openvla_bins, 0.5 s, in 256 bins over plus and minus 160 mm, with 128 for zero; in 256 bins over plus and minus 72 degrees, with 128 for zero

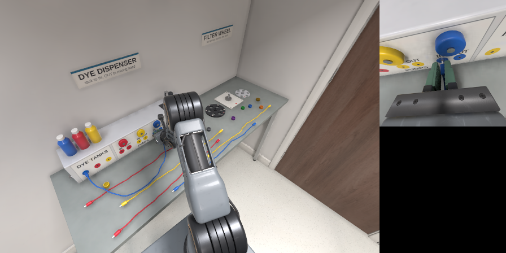R -177 40 944, -57 -8 82, 75 -46 47, 12. Base. Camera 747, 0 -72 -70

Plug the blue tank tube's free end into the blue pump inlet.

119 119 135 130 126 128 0 128 128 128
